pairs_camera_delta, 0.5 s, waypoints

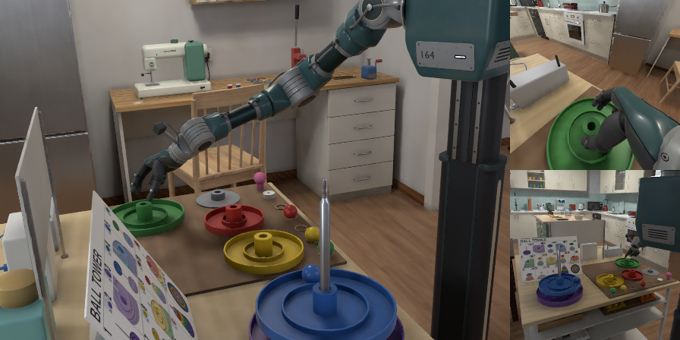R -301 60 1488, -40 92 -6, -63 -22 75, 62, tips 15 8 124, 24 85 126, 7 85 125, -10 40 66, -21 39 60. Base. Camera 616, -5 -94 -33

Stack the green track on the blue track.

position x=+3 y=+31 z=+9 rotation rx=+0.0 ry=+0.5 rz=+0.1 grip=-14 thumb thumb_x=+0 thumb_y=+7 thumb_z=+0 index index_x=+0 index_y=-9 index_z=+0 middle middle_x=+0 middle_y=-8 middle_z=+0 ring ring_x=+0 ring_y=+0 ring_z=+0 little little_x=+0 little_y=+0 little_z=+0 | base forward=+0 left=+0 turn_left=+0.0
